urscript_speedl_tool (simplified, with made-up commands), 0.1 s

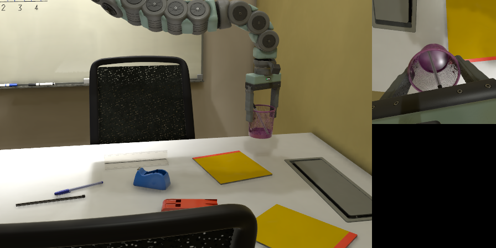R 252 394 1320, 0 100 0, -88 0 -48, 89. Base. Camera 535, 0 31 95, 100 0 0

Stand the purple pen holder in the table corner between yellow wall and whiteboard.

speedl(in_tool([0.000, 0.000, 0.000, 0.00, 0.00, 0.00]), a=5)
rq_move(60)
set_base([-0.116, 0.218, 0.01])
